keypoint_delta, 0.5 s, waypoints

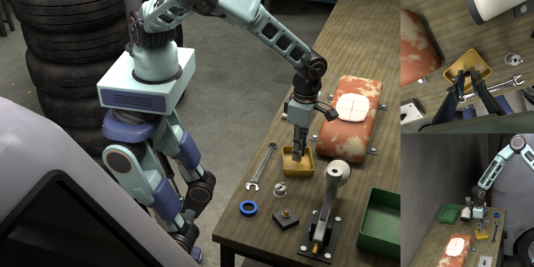R 247 847 1004, 0 100 -1, -50 0 -87, 16. Base. Camera 899, -2 61 79, 100 4 0

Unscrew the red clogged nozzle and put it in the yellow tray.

R500518500492500486508500514 B500500500
